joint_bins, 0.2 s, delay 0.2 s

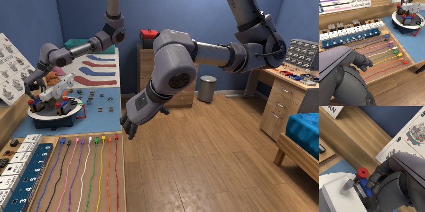R joints -21 23 98 7 -46 30, 347 -418 139, -6 6 -100, 94 -32 -7, 15, tips 15 32 125, 22 62 125, 5 61 125, -11 40 66, -27 38 60. L joints -35 26 138 51 -86 0, 180 211 269, -53 -26 -81, -77 55 32, 96, tips 15 12 123, 26 -105 124, 5 -106 125, -16 -106 122, -40 -102 103. Torso joints 772. Base. Camera 493 598 568, -60 -65 -46, -75 66 5

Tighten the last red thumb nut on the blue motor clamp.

127 131 127 130 130 129 62 128 130 128 127 127 128 128 127 128 128 128 128 128 128 128 128 128 128 128 128 128 255 128 128 128 128 128 128 128 128 128 128 128 128 128 128 128 128 128 128 128
